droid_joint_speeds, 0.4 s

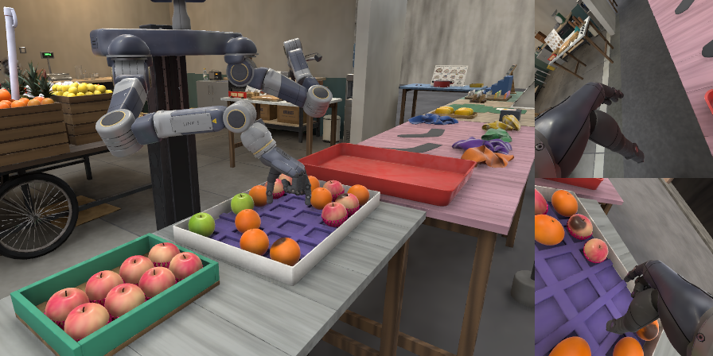R joints 27 68 -73 69 66 -60 -4, 620 -69 912, 0 0 -100, 76 65 0, 54, tips 15 0 125, 15 93 125, 6 44 74, -10 40 66, -21 39 59. L joints 42 71 55 118 -69 -97 -26, 43 578 1069, 0 0 -100, 50 -87 1, 96, tips 15 12 123, 21 -106 124, 4 -106 125, -13 -107 122, -28 -104 102. Torso joints 574. Base. Camera 1243 -681 1257, -72 62 -31, 66 75 -1

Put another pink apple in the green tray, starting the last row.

[-0.92, 0.19, 0.22, -1.08, 0.59, 0.04, -1.11, 0.44, 0.000, 0.000, 0.000, 0.000, 0.000, 0.000, 0.000, 0.000, 0.000, 0.000, 0.000, 0.000, 0.000, 0.000, 0.000, 0.01, 0.02, -0.01, 0.00, -0.01, -0.01, -0.01, 0.00, 0.000, 0.000, 0.000, 0.000, 0.000, 0.000, 0.000, 0.000, 0.000, 0.000, 0.000, 0.000, 0.000, 0.000, 0.000, -0.005, 0.000, 0.000, 0.000]
